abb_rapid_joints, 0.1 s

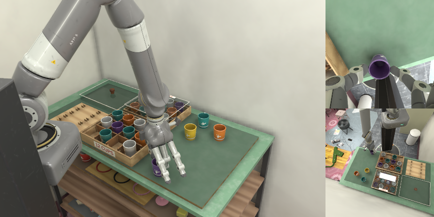R joints 57 35 7 132 -22 17 100, 302 -299 79, -1 -1 -100, -74 -67 1, 50, tips 0 -38 176, 30 126 156, 0 35 178, -30 123 158. Torso joints 847. Base. Camera -530 -535 835, 83 21 -52, 22 -98 -5
MoveAbsJ [56.6,34.9,6.6,131.5,-22.2,16.8,100.1], vmax, fine, tool0;
g_MoveTo 49.7;
Set_thumb [0.0,-38.3,175.7];
Set_index [30.3,126.1,155.6];
Set_middle [0.0,34.7,178.2];
Set_ring [-30.3,123.4,158.2];
Set_torso [846.6];
Set_base [0.0,0.0,0.0];

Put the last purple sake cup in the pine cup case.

g_MoveTo 32.4;
Set_thumb [0.0,-30.3,174.8];
Set_index [30.3,126.2,155.5];
Set_middle [0.0,24.0,176.0];
Set_ring [-30.3,127.9,153.7];
